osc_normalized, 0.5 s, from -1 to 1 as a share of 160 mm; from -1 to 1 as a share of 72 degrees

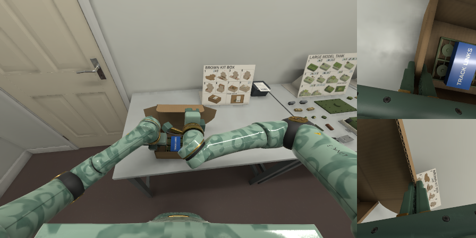R 484 -44 1048, 97 0 -26, 26 0 97, 2. L 436 110 855, 25 1 -97, -1 -100 -1, 9. Base. Head 0 49. Camera 135 0 1399, 66 0 -75, 0 -100 0

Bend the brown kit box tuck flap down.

[0.000, 0.000, -0.167, 0.001, -0.339, 0.008, 0.94, 0.000, 0.000, 0.000, 0.000, 0.000, 0.000, 0.88, 0.000, 0.000, 0.000, 0.000, 0.000]
